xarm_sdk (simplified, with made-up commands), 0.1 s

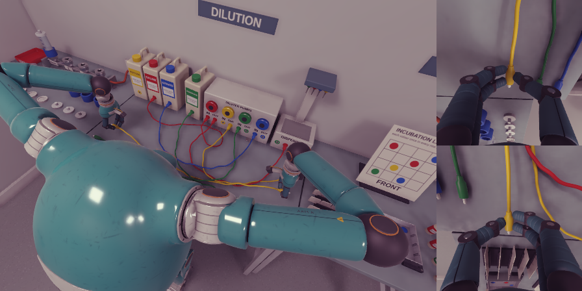R 346 -417 55, 4 -10 -99, 98 18 3, 9, tips 0 -14 144, 12 13 146, -12 12 146. L 322 378 55, 6 12 -99, -100 7 -6, 8, tips 0 14 144, 12 -12 146, -12 -11 146. Base. Camera -150 -293 784, 61 20 -76, 41 -91 8
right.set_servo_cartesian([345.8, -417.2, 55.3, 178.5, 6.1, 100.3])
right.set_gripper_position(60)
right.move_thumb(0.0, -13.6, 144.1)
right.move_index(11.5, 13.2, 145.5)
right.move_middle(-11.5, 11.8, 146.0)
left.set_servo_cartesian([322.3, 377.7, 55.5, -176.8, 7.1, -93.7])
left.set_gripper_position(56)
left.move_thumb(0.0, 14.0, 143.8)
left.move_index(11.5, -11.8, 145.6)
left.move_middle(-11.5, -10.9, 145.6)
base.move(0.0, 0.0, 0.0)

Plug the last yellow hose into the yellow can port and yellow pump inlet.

right.set_servo_cartesian([358.0, -417.2, 67.6, 178.5, 6.0, 100.5])
right.set_gripper_position(0)
right.move_thumb(0.0, 6.8, 133.9)
right.move_index(11.5, -3.0, 138.4)
right.move_middle(-11.5, -5.3, 137.9)
left.set_servo_cartesian([335.0, 377.7, 68.1, -176.8, 7.1, -94.0])
left.set_gripper_position(0)
left.move_thumb(0.0, -13.1, 128.7)
left.move_index(11.5, 13.1, 132.7)
left.move_middle(-11.5, 12.1, 134.3)
